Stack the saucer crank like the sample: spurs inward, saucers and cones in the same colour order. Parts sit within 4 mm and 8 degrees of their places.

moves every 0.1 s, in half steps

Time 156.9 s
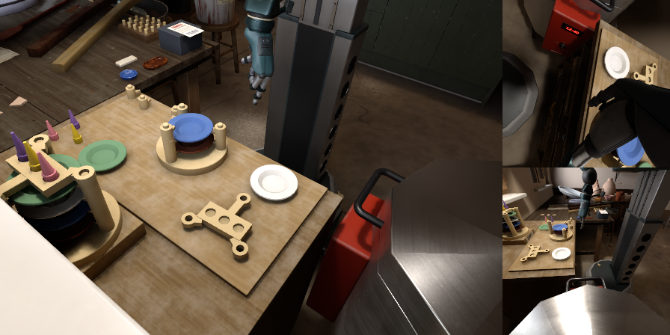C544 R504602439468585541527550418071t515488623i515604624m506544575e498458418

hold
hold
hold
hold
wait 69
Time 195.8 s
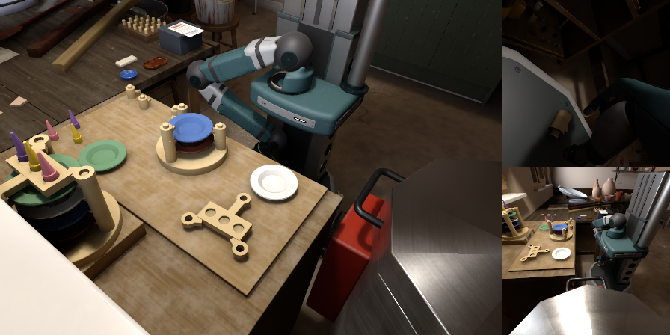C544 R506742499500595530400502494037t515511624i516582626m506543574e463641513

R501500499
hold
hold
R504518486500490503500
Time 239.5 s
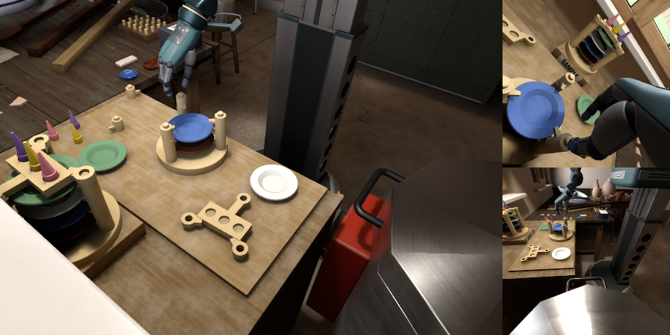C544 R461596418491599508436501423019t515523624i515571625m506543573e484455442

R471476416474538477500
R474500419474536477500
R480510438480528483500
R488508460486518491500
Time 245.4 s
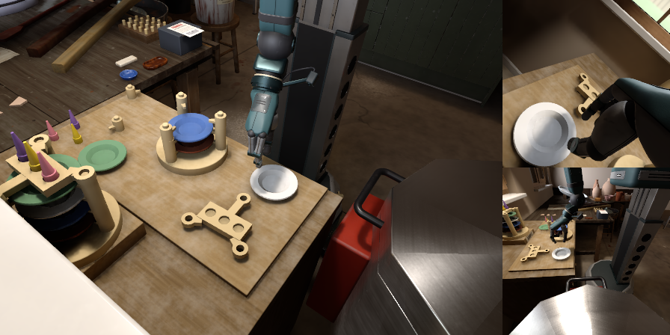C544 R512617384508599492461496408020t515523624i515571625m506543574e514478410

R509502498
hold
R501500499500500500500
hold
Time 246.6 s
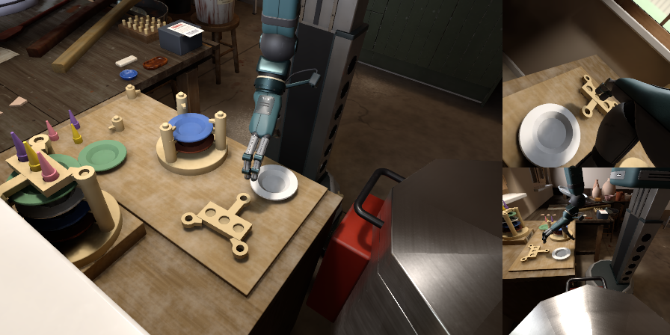C544 R513617383508599492461496408096t513466609i520629608m504627609e515478409

Ri502502498m500506497
R503502500t502502502i501493506m500495505
R509516495500498500500t501512510i500487510m500489510
R516532488500494500500i500488510m500488510
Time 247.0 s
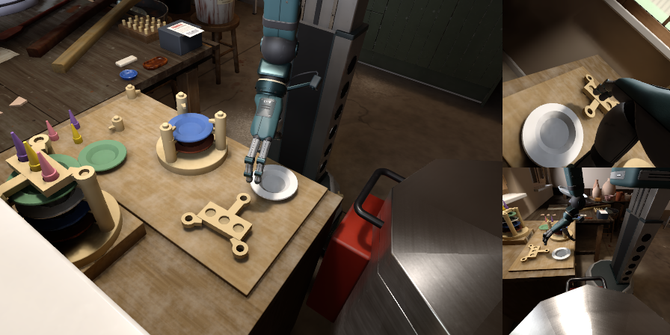C544 R514619383508599492462496407096t515470612i521621614m504623615e515480409

R522552483500492500500t500511508i500489508m500489509
R524564484500492500500t500506504i500495504m500494504
R516556488t500504502i500496502m500496502
R506538495t500499500i500497501
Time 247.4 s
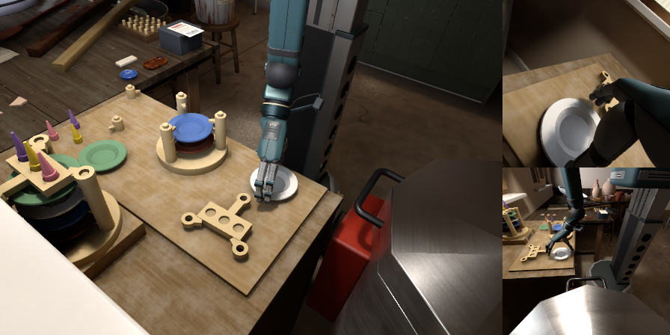C544 R518631380508599493466496406096t515479619i521614620m504615621e518491405

R501518499t500496497i500495502m500497501
R501506501t500497498i500501500m500499500
Rt500502500i500501500
Rt500506502i500499500m500499500
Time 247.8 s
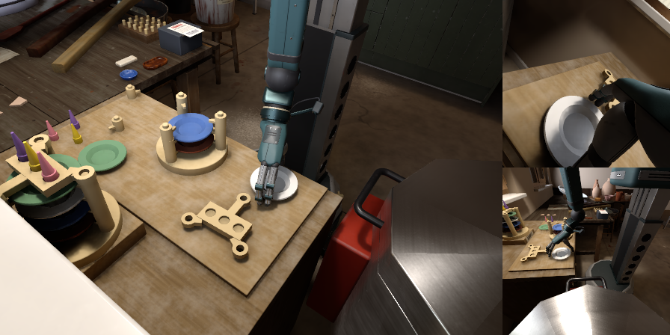C544 R518632380508599493466496406096t515478617i521613620m504613621e519494405

R500500500t500505503i500494504m500496503
Rt500504502i500495503
Rt500502502
Rt500504502i500495502m500495502
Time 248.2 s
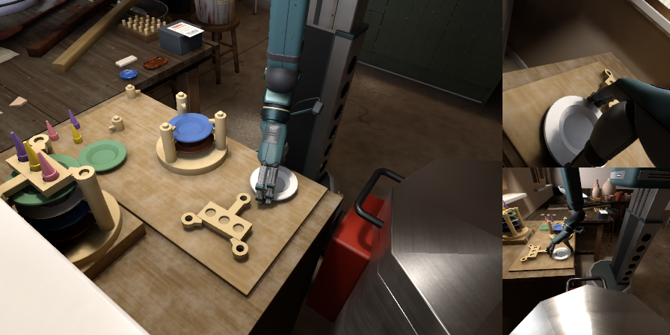C544 R518633380508599493466496406096t515482620i521608623m504609624e519494405

Rt500504503i500495502m500495502
Rt500502501i500499500m500495501
Rt500500499m500496501
Rm500495500
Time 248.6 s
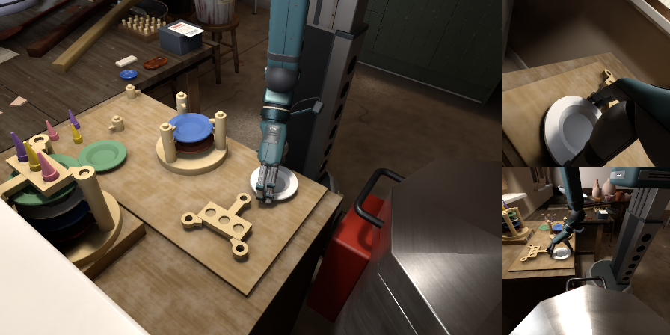C544 R518632380508599493466496406096t515483620i521607623m504605625e519494405

Rt500507502i500497501m500499500
Rt500511504i500495502m500498500
Rt500513505i500494502m500497501
hold
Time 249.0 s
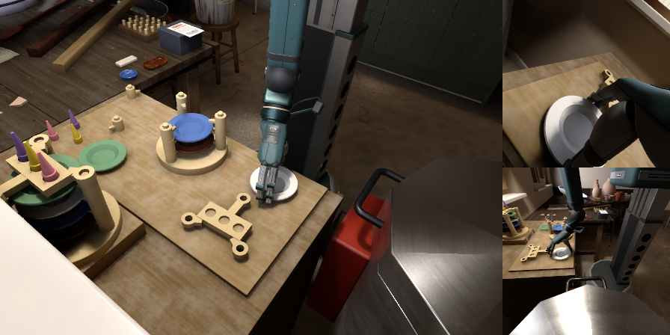C544 R518632380508599492466496406096t515485622i521607624m504605625e519494405

Ri499493502
hold
hold
R499482499
R497458500
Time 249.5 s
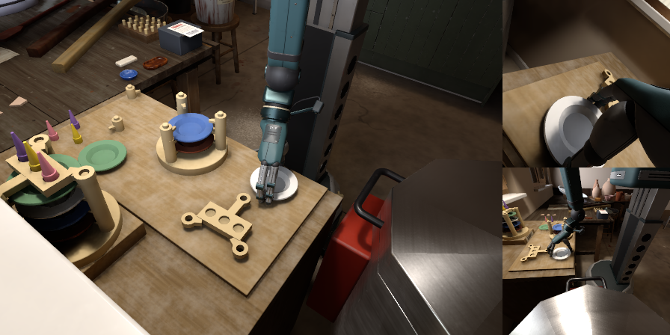C544 R519632380509599493466496406096t515485622i521607623m504605625e519492405

R493426504497504500500
R485404508499506499500
R471396515499512496500
R456398526499520496500
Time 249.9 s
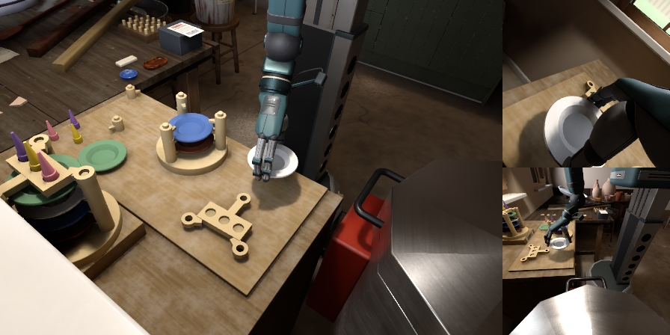C544 R516616381509599492463495407096t515485622i521607623m504605625e517474410

R438412536496528493500
R422428545496534493500
R407452552495542491500
R399470557492546491500
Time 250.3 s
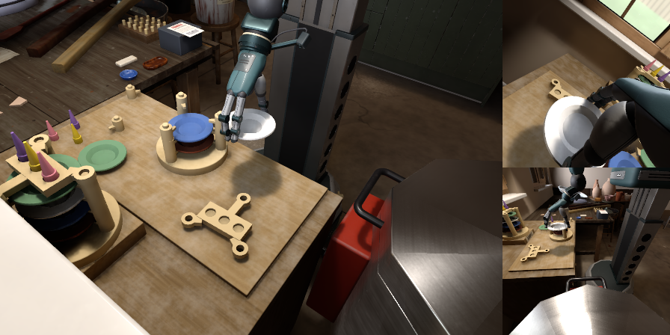C544 R503598389512598487444495417096t515485622i521607623m504605625e507459422

R396484560492548491500
R393492560491548492500
R396496560492546494500t500510503m501495501
R404502558493540495500
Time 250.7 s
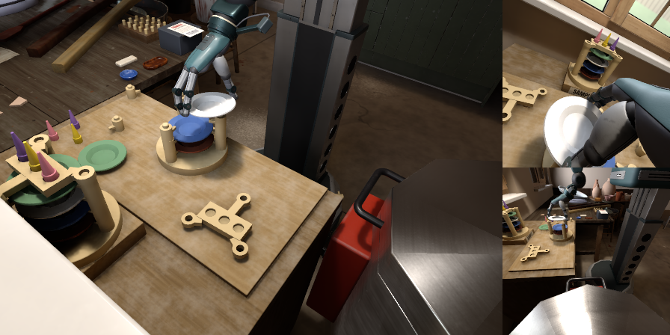C544 R479595402512596475417496445096t515485622i521607623m504605625e493458431

R429516541495530497500
R456528526496518498500
R479522513
hold
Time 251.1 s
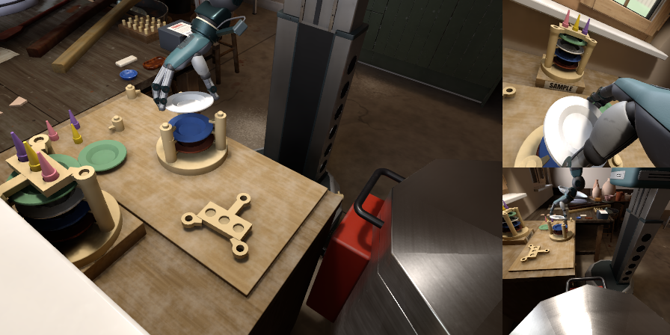C544 R469598407509595470409496458096t515485622i521607624m504605626e485463434

hold
hold
R497520500
R497536500500500500500
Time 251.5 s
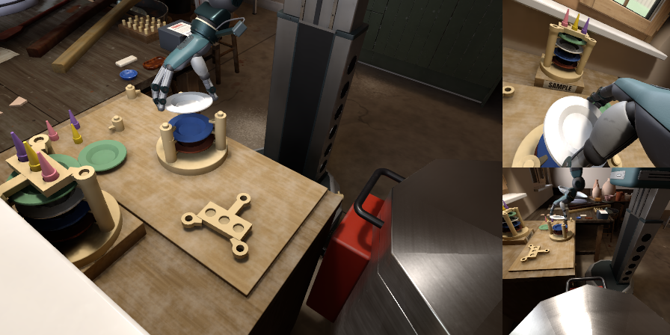C544 R469600408509595470409496458096t515485622i521607624m504605626e484464434

R499538499
R500532500
R500526500
R500522500
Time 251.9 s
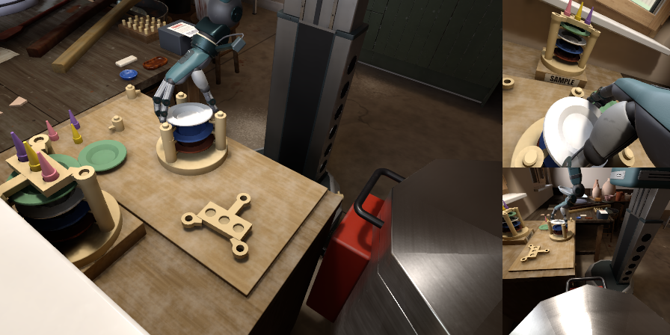C544 R469607407509595470409496458096t515485622i521607624m504605626e482472431

R500512500
R500504500
hold
hold
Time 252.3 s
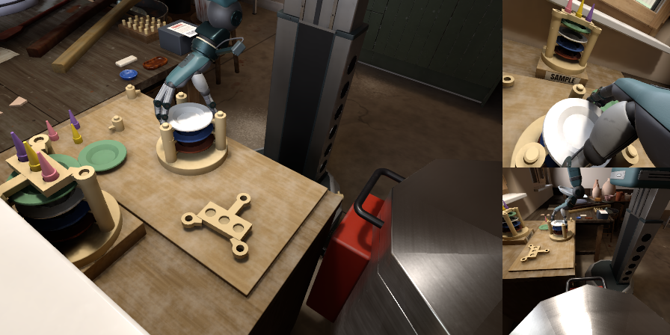C544 R469609407509595471409496458096t515484622i521607624m504604626e481473431

R500500503
Rt500507502i500494502m500497500
Rt500502501i500498501m500499500
Rt500499499i500501499m500501500
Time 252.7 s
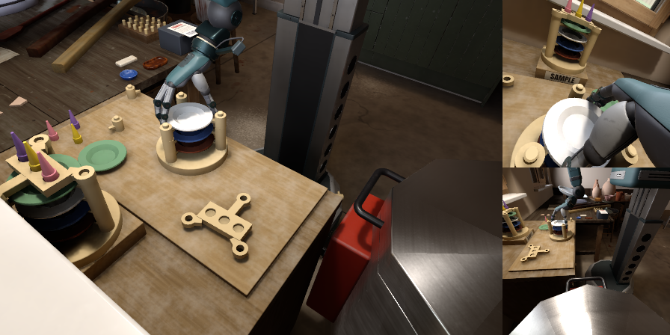C544 R469609408509595471409496458096t515484622i521607624m504605625e481473431

Rt500496498i500503498m500503499
Rt499494497i500505497m500505498
Rt500496497i500506496m500508496
Rt500499499i500503499
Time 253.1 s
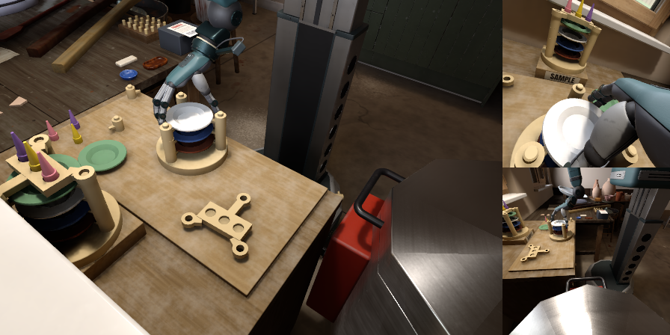C544 R469609408509595471409496458096t515479619i521612621m504610624e481473431

Rm500504498
R500496500t501501500
R501478501t500501500
R501456501
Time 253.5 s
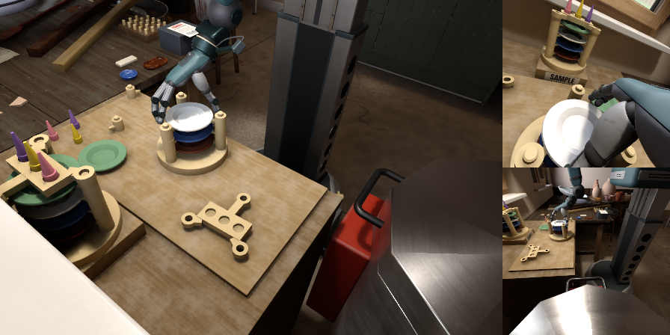C544 R469607408509595471409496458096t516480619i521613621m504613622e482472431

R500444500i500500499
R500446500
R500466500
hold
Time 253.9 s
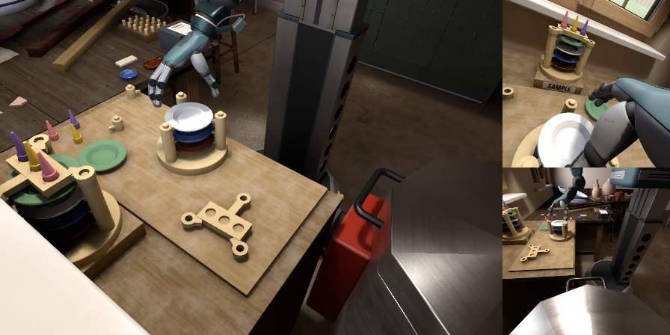C544 R469597408509595470409496458096t515481619i521612620m504613622e485461435

hold
hold
hold
hold
Rt500501501i499499501m500493501
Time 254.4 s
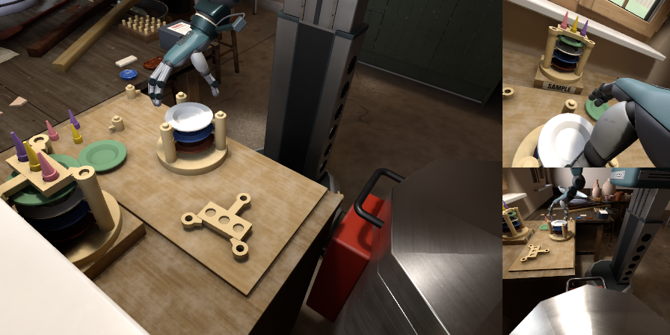C544 R469597408509595470409496458096t515481619i521613620m504613622e485461435

Rt500503502i497497502m500469498
Rt500505503i495495503m501439476
Rt500506503i495494503m502441461
Rm502462457
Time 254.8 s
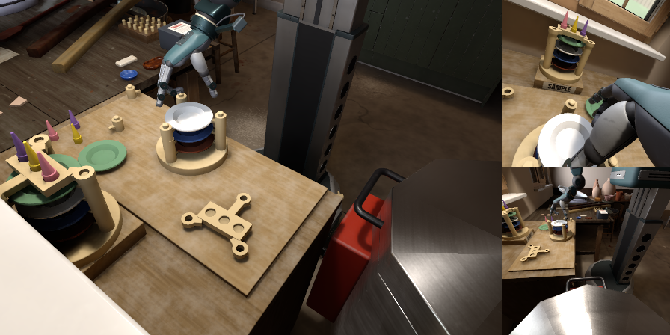C544 R469597408509595470409496458079t515485622i516608623m505551594e485461435

Rm501487476
hold
Rm500499495
Rt500503501i500497501
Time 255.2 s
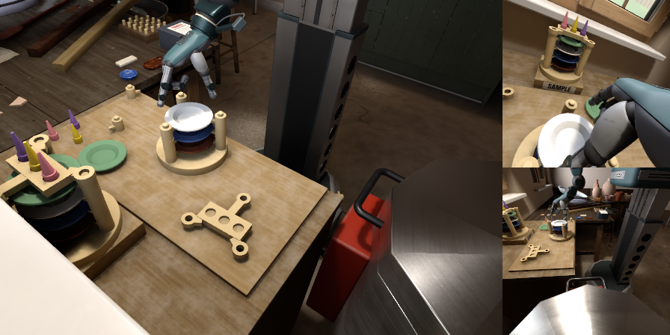C544 R469597408509595470409496458073t515487623i516606624m506544577e485461435

R504486496t500518502i499482502
R513462491499498499500
R544464474499490499500i500486501
R582488454497480497500t500510500i500490500
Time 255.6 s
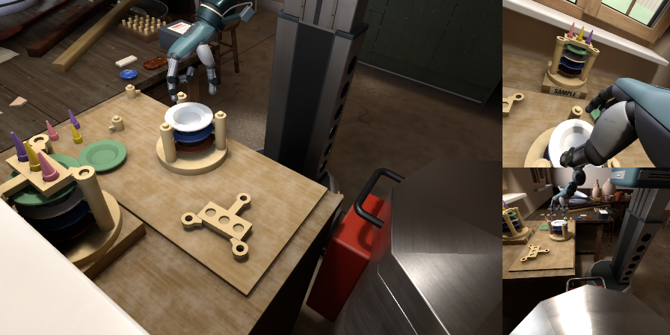C544 R475591404512595470412496454046t515505625i515588626m506544575e490456436

R606508439496474496500t500511500i500490500
R613514432495472494500t500503500i500498500m500500499
R617514434496470493500t500507499i500495499m500500497
R622514435496470493500t500502500i500497500m501500500
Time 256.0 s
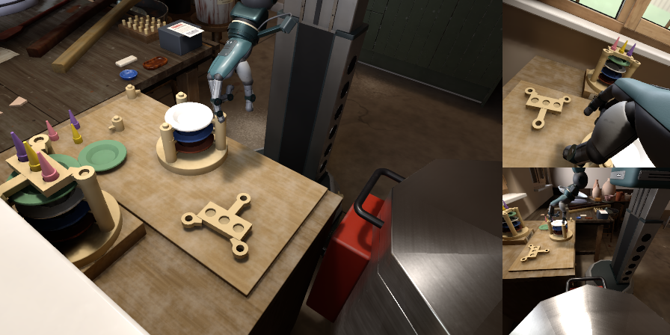C544 R499594391521593471423498436035t515513624i515581625m506544573e503458424

R626514440496470493500m500500501
R627516447496472493500t500501500i500497500m500500501
R630516457496472493500t501506499i501493499m500500499
R632516466496472493500t500501500i500500499m500499500
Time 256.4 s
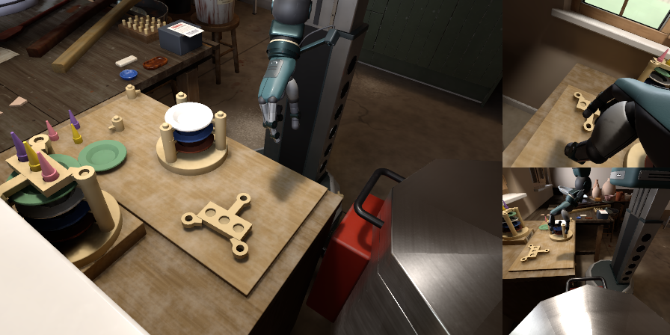C544 R525597381531591474437500422028t515517624i515575625m506544574e521462416

R636516476499472493500i500502500m500500501
R637516483499472493500m500500501
R638516493499472493500
R639516500499472493500
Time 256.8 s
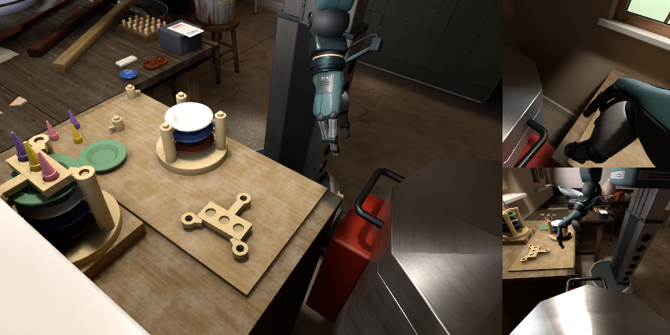C544 R553600378540590481455502411031t515515625i515578625m506543574e539466412

R637516510499472493500
R635520520499472493500
R633524529499472493500
R628526542502472493500
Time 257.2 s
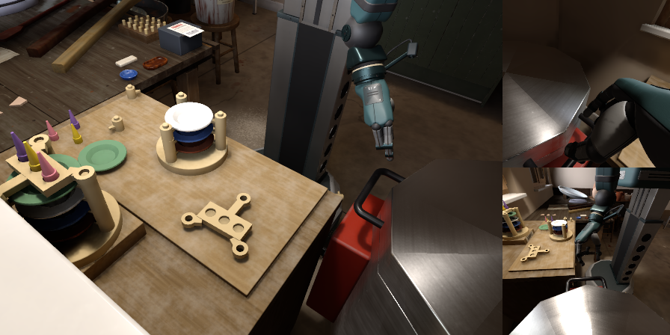C544 R580605383547588490474503404031t515515625i515578625m506543574e559471413

R624528553502472493500
R618530564503472495500
R612534572502472496500
R607536579502472496500
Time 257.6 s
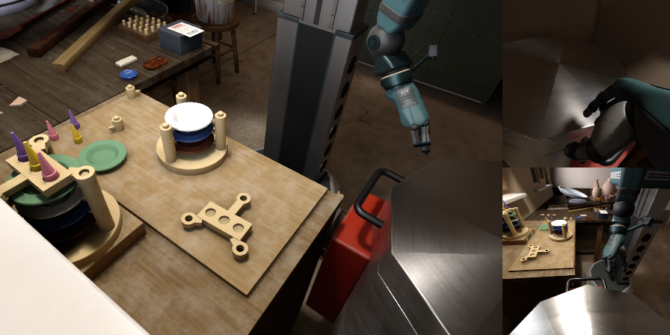C544 R603611397551586502494505400031t515515625i515578625m506543574e577477418

R598540587503472495500
R586544595503474495500
R567554603503474495500
R548560609502476496500
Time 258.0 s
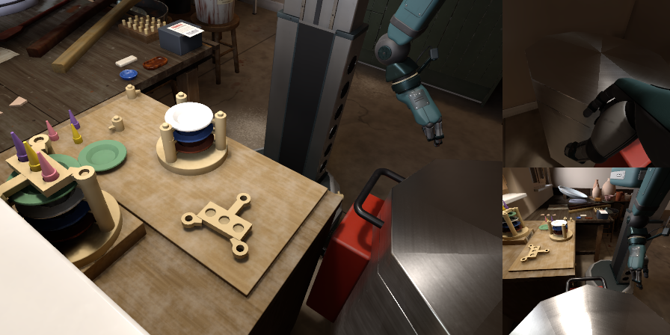C544 R618620414552585512511507401031t515515625i515578625m506543574e594488427

R528566614502476496500
R511568615502478496500
R487562615503480497500
R462550614503484497500
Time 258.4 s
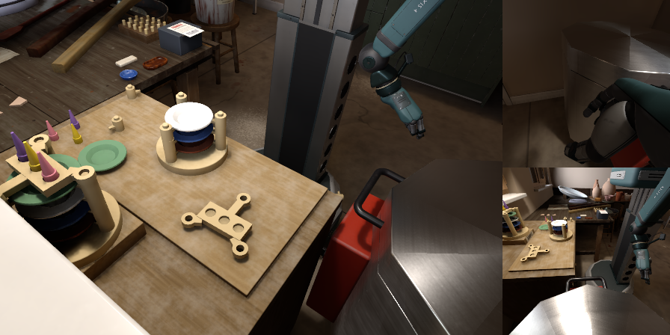C544 R621634438551583521527508404031t515515625i515578625m506543574e606505438

R434534606502488496500
R415518597502492496500
R416506580503494497500
R431502558501496499500
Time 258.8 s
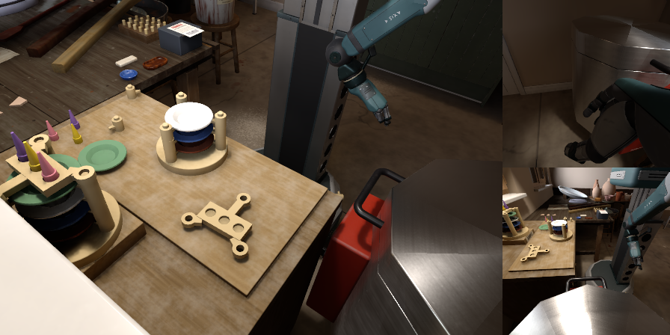C544 R603638460551582526534509406031t515515625i515578625m506543574e609522445

R457500536
R484500515
R498500504
hold
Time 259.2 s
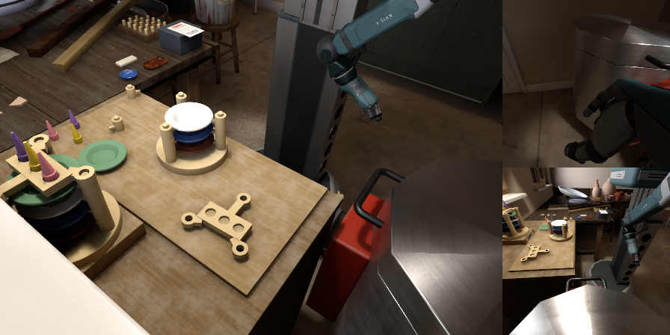C544 R599638462551582527535509407031t515515625i515578625m506543574e608526447

R501500501500500500500
R500502500
R500506500
R500514500e500514500
R500520500e500522500
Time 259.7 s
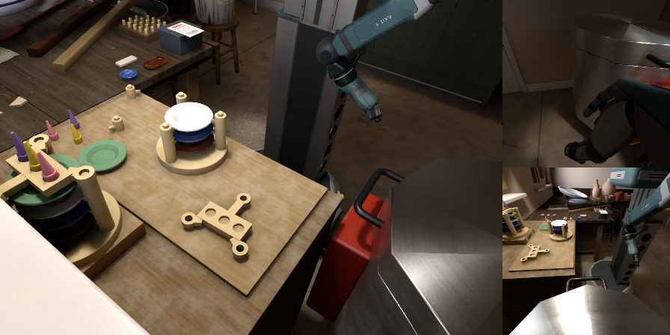C544 R599640463551582527535509407031t515515625i515578625m506543574e608528447

R500526500e500526500
R500532500e500532500
R499540501e500540500
R500544500e500544500
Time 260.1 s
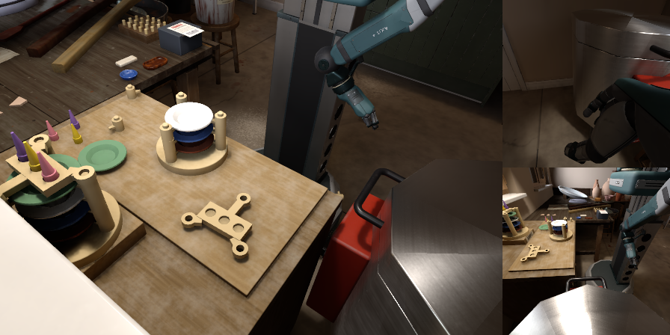C544 R599646463551582527535509407031t515515625i515578625m506543574e608535447

R500548500e499548501
R500550500e499548501
R500544500e500542500
R500538500e500540500
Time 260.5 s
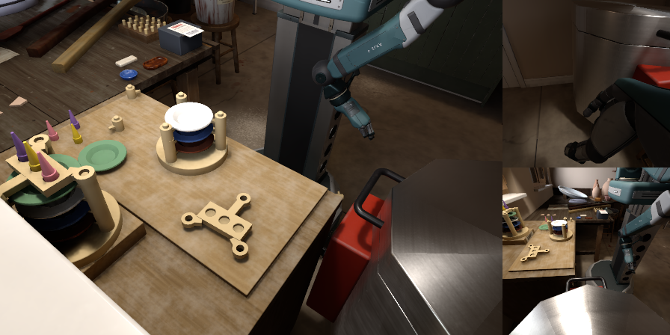C544 R599657463551582527535509407031t515515625i515578625m506543574e608545447

R500540500e500542500
R500542500e500542500
R500540500e500540500
R500540500e500540500
